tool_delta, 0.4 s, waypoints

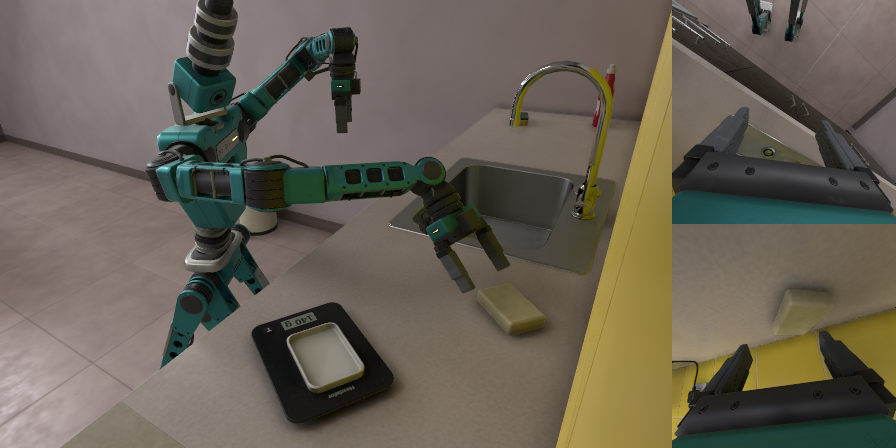R 245 482 685, 44 71 -56, 78 0 62, 94. L 6 340 1218, 0 100 0, 14 0 99, 94. Camera 1508, -2 47 88, 100 5 0

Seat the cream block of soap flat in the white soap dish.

R509540523500498500500 L500500500500500500500
